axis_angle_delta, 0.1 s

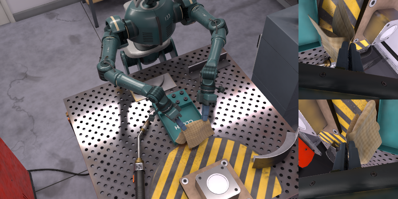R 702 -139 1014, 52 37 -77, -83 -1 -56, 5. L 701 -28 1016, 53 -38 -76, 82 1 57, 4. Base. Camera 1464 -525 2322, -59 19 -79, 40 92 -8

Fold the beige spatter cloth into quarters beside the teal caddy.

right position: -1.7 -0.1 -1.8; rotation: -0.03 1.00 0.00 3.0; gripper: 0.6
left position: -1.7 0.0 -1.9; rotation: -0.03 1.00 0.00 3.0; gripper: 0.6
base: 0.0 0.0 0.0
